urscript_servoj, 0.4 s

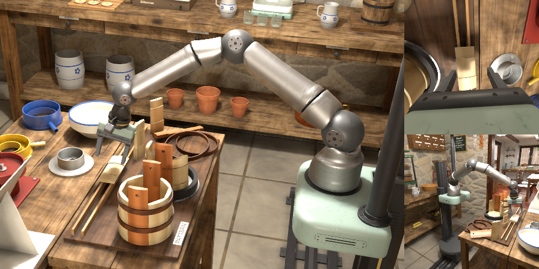R joints 24 60 38 73 -39 46 -73, 727 -22 100, 22 7 -97, 97 4 22, 73. Torso joints 501. Base. Camera 187 1356 1042, 15 -85 -50, -98 -20 4
servoj([0.4272, 1.0501, 0.6703, 1.2775, -0.6880, 0.8101, -1.2810])
rq_move(85)
set_torso([0.501])
set_base([0.000, 0.000, 0.0000])

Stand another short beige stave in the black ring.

servoj([0.1546, 1.0094, 0.4545, 1.2755, -0.8868, 0.8805, -0.9486])
rq_move(78)
